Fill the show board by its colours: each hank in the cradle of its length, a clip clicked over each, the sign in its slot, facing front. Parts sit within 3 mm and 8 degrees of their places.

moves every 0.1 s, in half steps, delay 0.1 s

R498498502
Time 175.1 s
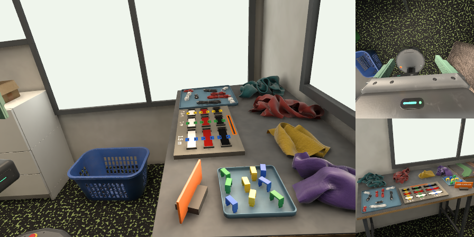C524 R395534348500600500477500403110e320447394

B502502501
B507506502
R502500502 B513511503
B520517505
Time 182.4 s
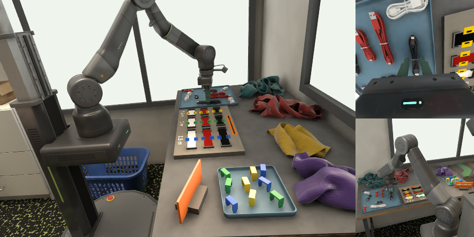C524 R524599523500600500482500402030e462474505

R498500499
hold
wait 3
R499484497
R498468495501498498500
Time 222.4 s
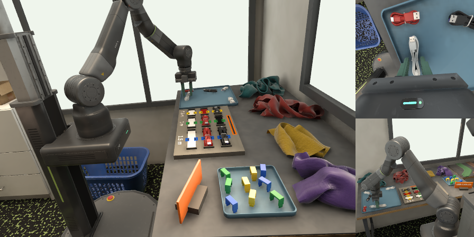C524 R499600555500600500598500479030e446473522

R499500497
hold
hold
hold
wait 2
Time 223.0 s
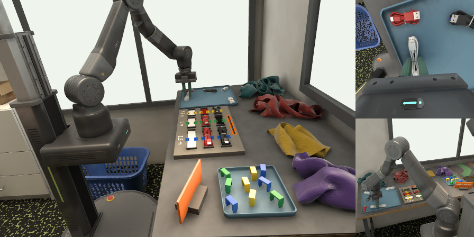C524 R499600555500600500598500479017e447473522

R499484497
R498468493
R498454476
R498448454500498500500
R497458427
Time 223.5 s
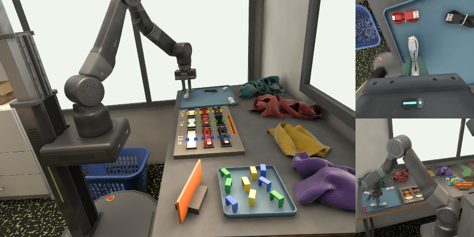C524 R499594553500600500598500479017e444469518

R497474403500496500500
R497486392500496500500
R498494390500496500500
R498498390498496499500
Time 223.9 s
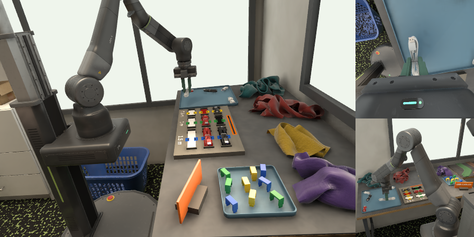C524 R499588534500600500598500482017e442462506

R498500390498496499500
R497498392500496500500
R495498392500496500500
R496498390498496499500
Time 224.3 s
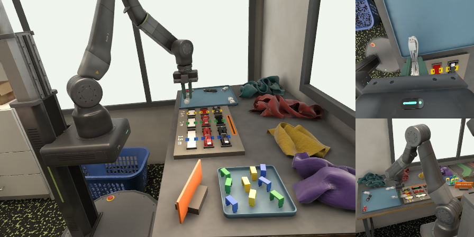C524 R499588513500600500599500484017e442458495

R498500390498496499500
R498498390
R498498390498496499500
R498500390
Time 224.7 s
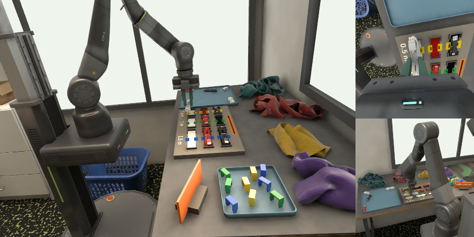C524 R498588486500600501599500487017e442455483

R499498393498496499500
R497498392500496500500
R497500392500496500500
R498502395498496499500
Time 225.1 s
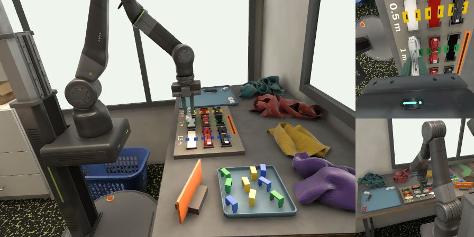C524 R498588462500600501600500491017e444455472

R498504401497496501500
R499508415
R501510428498498499500
R500508447498496499500
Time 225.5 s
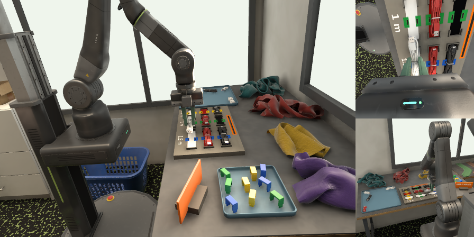C524 R497589440500600501600500493017e447457462

R498506465
R498504482
R498502493
hold
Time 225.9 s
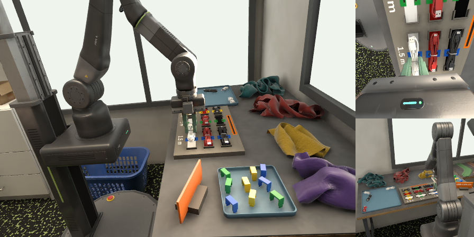C524 R498591431500600500600500495017e449458458

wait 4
R499498502
hold
hold
hold
R497506503
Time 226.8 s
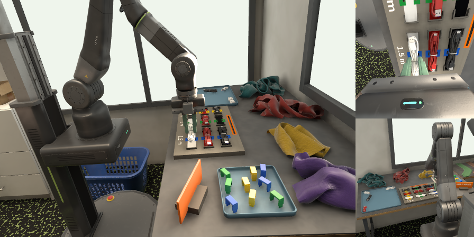C524 R498591431500600500600500495017e449458458

R499512504
R499514502
R499514502
R497512501
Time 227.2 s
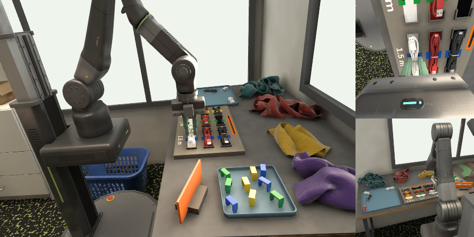C524 R498594432500600500600500495017e451459457

R497510501
R497508501
R497508501501500498513
R497506501
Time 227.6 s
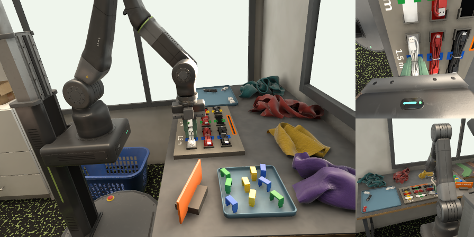C524 R498596432500600500600500495017e453460457

R498504499500500500500
hold
hold
hold
hold
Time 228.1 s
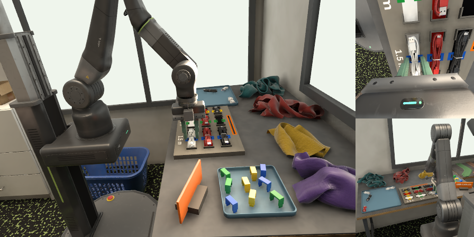C524 R498597432500600500600500495030e454461457

R499498502
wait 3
R497484501
R499470504500498500500
R503460520500494500500
R509456540500488500500
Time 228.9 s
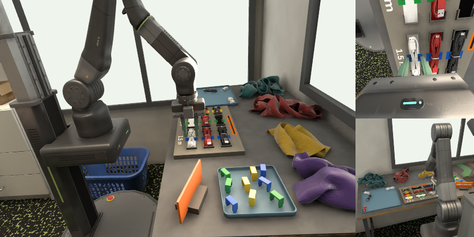C524 R498595432500600500600500495030e451459457

R514466565500482500500
R521480589500478500500
R524490598500476500500
R525496601500476500500
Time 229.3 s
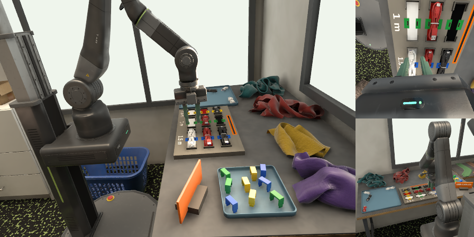C524 R501587446500600500600500508030e446456465

R525500601500476500500
R525500601501476498500
R523498600503478499500
R524498598502478501500
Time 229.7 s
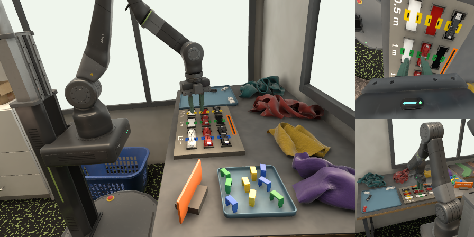C524 R507587468500600499596500527030e448457476

R524500598502476501500
R525500601501476498500
R523498600501478498500
R524498598502478501500
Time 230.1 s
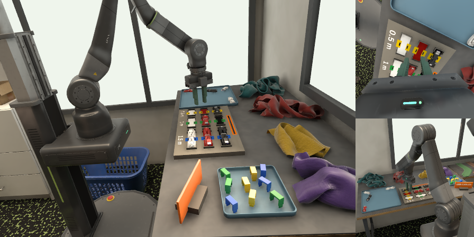C524 R513587491500600499590500543030e450460486

R524500598502476501500
R525498599500476500500
R524498598500478500500
R524498598503478499500
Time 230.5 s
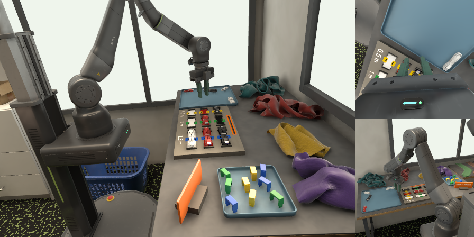C524 R518587513500600499581501559030e453465497

R524498598503476499500
R524498598500476500500
R524498598500476500500
R524498598503478499500
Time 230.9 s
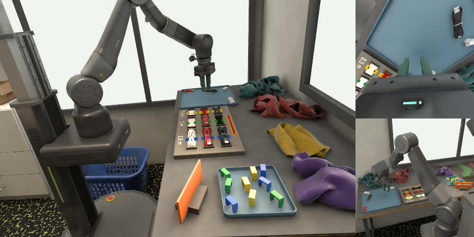C524 R523587532500600499571501571030e456471508

R523500594503478499500
R521502589500476500500
R519504577500478500500
R514504565503480499500
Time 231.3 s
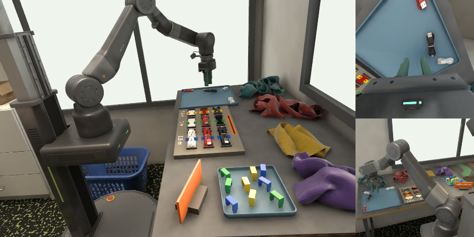C524 R530587557500600499555501584030e459481520

R511502547503484499500
R506502530500488500500
R503502516500494500500
R502498507
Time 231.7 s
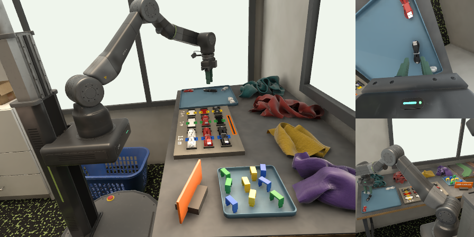C524 R532588567500600500545500589030e461488526

hold
hold
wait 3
R498498495
hold
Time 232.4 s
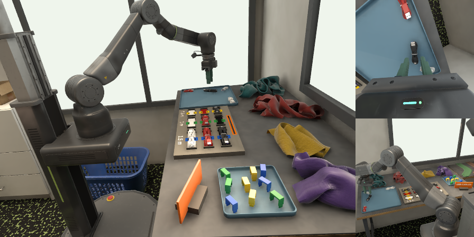C524 R533588569500600500543500590030e461488526

hold
hold
R499508497
R499520497
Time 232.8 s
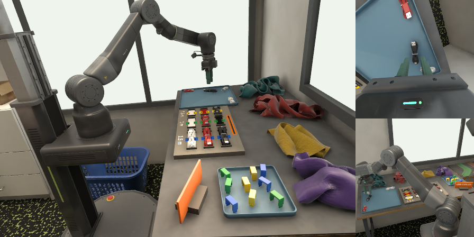C524 R533588569500600500543500590030e461488526

R497534497
R496540499500502500500
R498536499
R499530497500500500470
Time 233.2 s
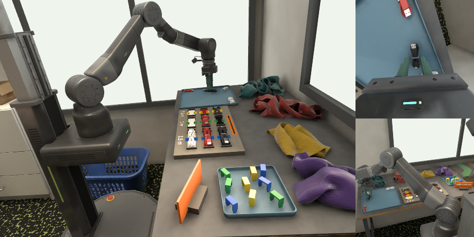C524 R533595568500600500544500590030e463491528

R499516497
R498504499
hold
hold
